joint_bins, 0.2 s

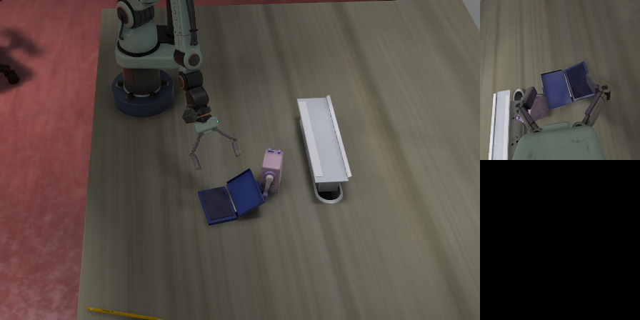R joints -43 33 -15 130 -4 -29 -151, 382 215 133, 65 33 -69, 19 -94 -28, 85. Camera 1547 227 1311, -71 2 -71, 1 100 3

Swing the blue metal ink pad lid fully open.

done
